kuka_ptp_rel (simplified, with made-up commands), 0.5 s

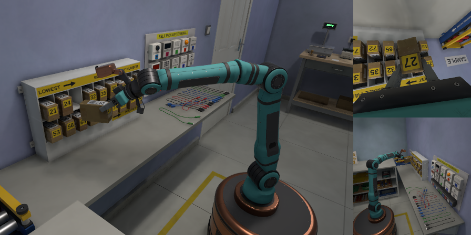R joints -29 8 88 -34 38 44, 838 341 275, 80 4 -59, -5 100 0, 48. Base. Camera 386 1201 728, 15 -88 -46, -97 -21 9

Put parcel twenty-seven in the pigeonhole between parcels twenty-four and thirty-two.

PTP_REL {A1 -3.05, A2 5.04, A3 -6.84, A4 -12.90, A5 14.89, A6 19.76}
GRIP(44.9)
